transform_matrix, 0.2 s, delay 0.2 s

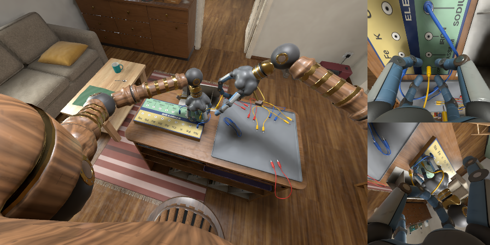R 655 11 270, -1 58 -82, -1 82 58, 0, tips 0 -7 163, 116 0 177, 0 8 163, -127 0 173. L 647 99 62, -1 -20 -98, 70 70 -15, 51, tips 0 35 177, 35 0 178, 0 -36 179, -35 0 178. Base. Camera 105 22 811, 52 17 -83, 31 -95 0
right matrix: -1.000 -0.007 -0.006 0.655 -0.009 0.816 0.577 0.011 0.000 0.577 -0.817 0.270; gripper: 0.000; thumb: 0.000 -0.007 0.163; index: 0.116 0.000 0.177; middle: 0.000 0.008 0.163; ring: -0.127 0.000 0.173
left matrix: -0.711 0.703 -0.013 0.647 0.691 0.696 -0.196 0.099 -0.129 -0.148 -0.980 0.062; gripper: 0.051; thumb: 0.000 0.035 0.177; index: 0.035 0.000 0.178; middle: 0.000 -0.036 0.179; ring: -0.035 0.000 0.178
base: 0.000 0.000 0.000

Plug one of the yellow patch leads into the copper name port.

right matrix: -1.000 -0.007 -0.006 0.655 -0.009 0.816 0.577 0.011 0.001 0.577 -0.816 0.270; thumb: 0.000 -0.001 0.158; middle: 0.000 -0.002 0.156; ring: -0.129 0.000 0.171
left matrix: -0.712 0.702 -0.014 0.648 0.690 0.696 -0.196 0.102 -0.128 -0.149 -0.980 0.101; gripper: 0.019; thumb: 0.000 0.020 0.172; index: 0.015 0.000 0.170; middle: 0.000 -0.015 0.170; ring: -0.016 0.000 0.170
